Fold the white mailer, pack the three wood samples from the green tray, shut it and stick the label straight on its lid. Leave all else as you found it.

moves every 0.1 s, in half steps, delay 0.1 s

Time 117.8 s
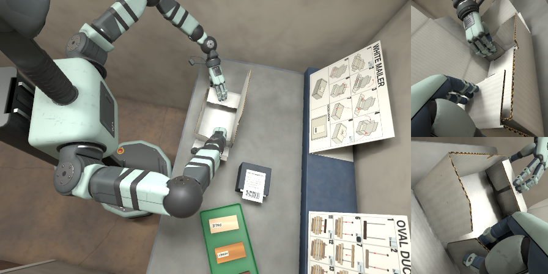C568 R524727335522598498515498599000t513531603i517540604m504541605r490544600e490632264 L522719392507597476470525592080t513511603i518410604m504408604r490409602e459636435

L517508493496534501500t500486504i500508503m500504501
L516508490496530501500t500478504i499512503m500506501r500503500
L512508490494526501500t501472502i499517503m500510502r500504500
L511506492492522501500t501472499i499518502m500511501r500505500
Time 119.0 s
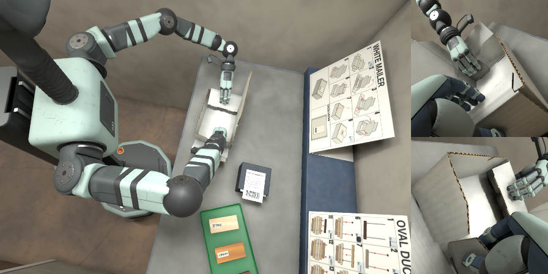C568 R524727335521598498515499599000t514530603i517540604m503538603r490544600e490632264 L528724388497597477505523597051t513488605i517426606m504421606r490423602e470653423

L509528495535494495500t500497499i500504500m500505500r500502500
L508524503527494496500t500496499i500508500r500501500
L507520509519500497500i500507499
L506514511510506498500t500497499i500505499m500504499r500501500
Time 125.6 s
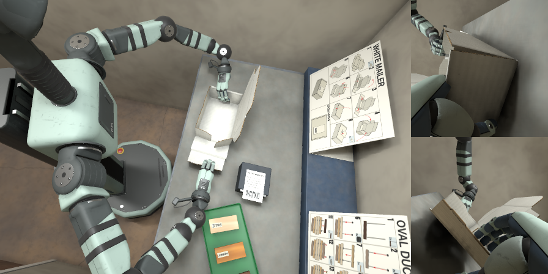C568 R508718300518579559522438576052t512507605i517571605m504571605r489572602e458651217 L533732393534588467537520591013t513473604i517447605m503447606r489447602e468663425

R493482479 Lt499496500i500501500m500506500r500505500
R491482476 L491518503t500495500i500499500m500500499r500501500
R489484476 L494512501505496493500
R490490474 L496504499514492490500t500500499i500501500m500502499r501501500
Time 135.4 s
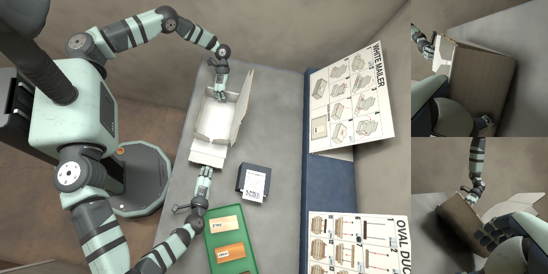C568 R507726299516578560520438576052t513507604i518572605m503572606r490572602e459657218 L530731394534591479541506591003t513467603i518450605m505452605r489452602e471650422

R506456539t500499500i500501500m500501500r500501500
R506462527496500499500t500496500i500504500m500504500r500504500
R505476521t500498500i500501500m500501500r500501500
R503482519496500501500t500495500i500504500m500505500r500504500
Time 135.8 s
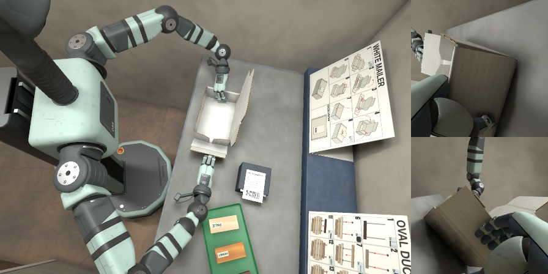C568 R509719307515579559520439577059t513504605i518575605m503575606r490576603e461654219 L530731394534591479541506591003t513467603i518450605m505452605r489452602e471650422

R503484521496502501500t500498500i500501500m500502500r500501500
R503484523496500501500t500496500i500504500m500505500r500504500
R504484527496500501500t500498500i500502500m500503499r500502500
R510482542t500496500i500505500m500507499r500505500 Lt502473486i498517492m499511494r501503499
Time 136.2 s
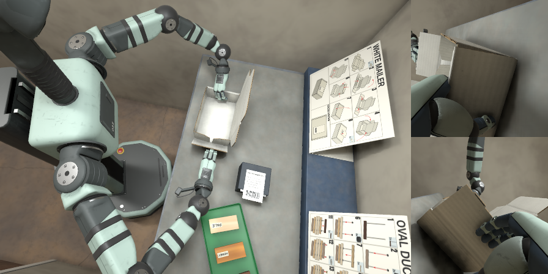C568 R510716311515581557521442579066t513500605i518578605m503579606r490579603e463651220 L530731394534591479541506591003t513467603i518450605m505452605r489452602e471650422

R513480559t500493500i500505500m500510499r500507499
R516488567t500491499i500508499m500513499r500509499
R516500567i500507499m500512499 Li502518492m501510495
R516506569i500504499r500504500
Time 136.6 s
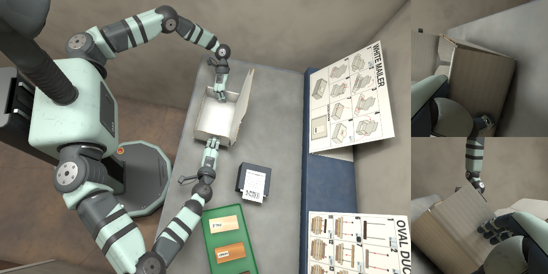C568 R513713323515582556521442579081t513492604i518586605m503590605r490588602e473650228 L530731394534592479542506591003t512467603i514451604m502452604r489453602e471650422

R516510567e545514549 L498502500
R515524561494500499500m501502500
R510538552488500502500m501500500
R505540535477500507500m500499501
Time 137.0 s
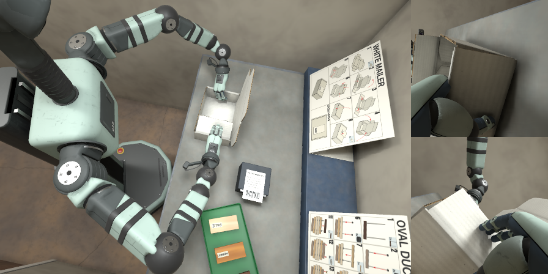C568 R517717335514583554521444580081t513490603i518589604m504595604r490590602e482652239 L530731394534592479542506591003t513467603i516451605m503452604r489453602e471650422

R502534516469500507500t500501500m500495501r500498500
R501526504469500507500t500503501i500497501m499492501r500497500
R500522500473500506500t500506502i500497501m500495501r500495500
R500516500479502505500t500506502m500496501r500497500
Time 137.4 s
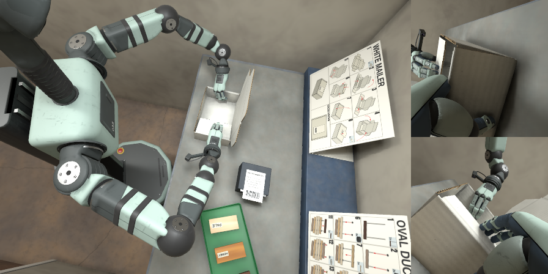C568 R517724338509592537523462589081t513491604i518588604m504590605r490588602e486647246 L530731394534591479541506591003t513467603i516451605m503452605r489453602e471650422

R500510502483502504500t500507502i500496502m500495501r500497500
R498508502485500504500t500506501i500495502m500494500r500495500
R500508502485500504500r500496500
R499508504485500504500
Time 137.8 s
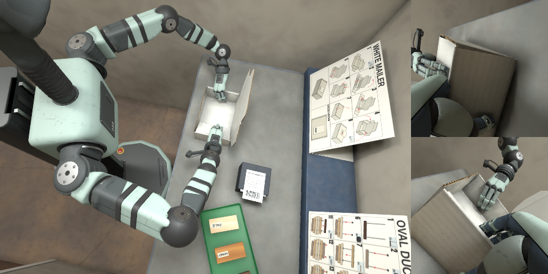C568 R517726338507596526524473593073t513500606i518585606m504585606r490583602e488644251 L530731394534592479541506591003t513467603i516451605m503452605r489453602e471650422

R500506502487500504500t500502500i500497500r500498500
R500506502487500504500m500498500
R500506502487500504500i500497500r500498500
R498508502488500502500t500502500i500497501m500498500r500498500
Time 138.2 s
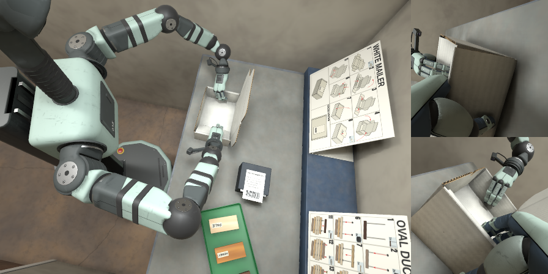C568 R517728339504598517525482595068t513502606i518583606m504583605r490581602e489641255 L530731394534592479541506591003t513467603i516451605m503452605r489453602e471650422

R498508502488500502500i500497501m500498500r500498500
R498508500488500502500m500498500
R498506500490500502500r500498501
R498508498491500503500t500501500m500498500
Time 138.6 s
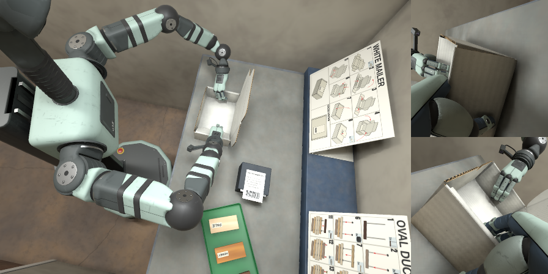C568 R517729339503600509525490596065t513504606i518581606m504581605r490579602e490639259 L530731394534591479541506591003t513467603i516451605m503452605r489453602e471650422

R498508498491500503500i500498500
R496508497491500503500i500498500
R497508495491500503500i500498500
R497508493494500501500
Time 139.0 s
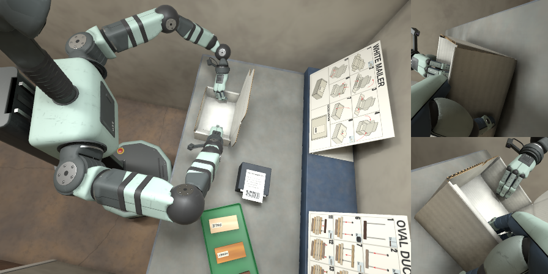C568 R517731338501600504526496597063t513505606i518580606m504580605r490578603e491638262 L530731394534591479542506591003t513467603i516451605m503452605r489453602e471650422

R497508491494500501500i500498500m500499500
R497506491498500500500
R497502491502500500500t500501499
R496498489504500499500
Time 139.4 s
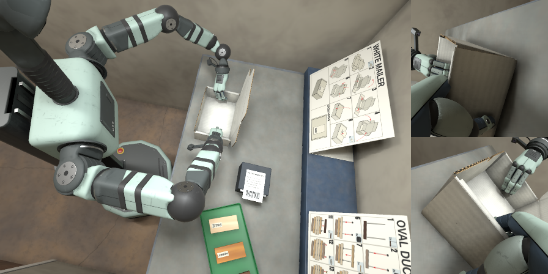C568 R517732337500600501526499597062t513505606i518579606m504580605r490578603e491638261 L530731394534591479542506591003t513467603i516451605m503452605r489453602e471650422

R495498491504500499500i500498500m500498500r500500499
Rt500503500i500496500m500497500
R498498498t500505500i500494500m500496500r500499500
Rt500506500i500494500m500495500r500498500
